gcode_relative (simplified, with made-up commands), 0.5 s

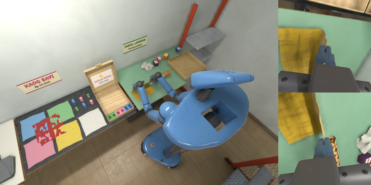R 642 -115 994, 41 0 -91, 91 0 41, 2. L 642 124 995, 41 0 -91, 91 0 41, 2. Base. Camera -110 626 2323, 43 -33 -84, -54 -84 5

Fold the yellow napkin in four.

T1 G91 G1 X-21.1 Y0.1 Z-40.0 A-0.3 B-8.4 C0.0 S0.2
T2 G91 G1 X-21.3 Y0.3 Z-40.6 A0.1 B-8.2 C0.0 S0.2
